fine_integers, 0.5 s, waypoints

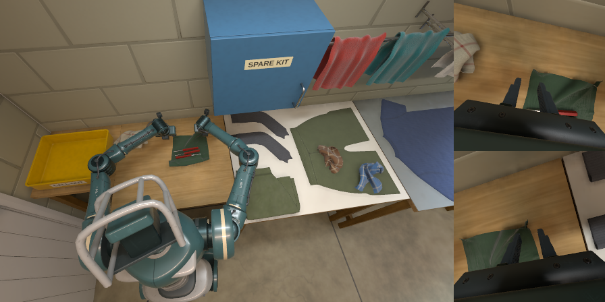R 647 -156 70, 38 1 -92, 1 -100 0, 34. L 634 56 78, 37 1 -93, 1 -100 0, 34. Base. Camera -56 -201 1080, 49 -6 -87, -9 -100 2
64661,-15601,6952,-30787,-191,-6104,3414,63354,5573,7751,-30794,-178,-5929,3435,0,0,0

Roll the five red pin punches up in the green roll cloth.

50110,-12987,7963,-31304,-202,-2389,3414,48198,7073,8880,-31250,-116,-2226,3435,2,-2,0
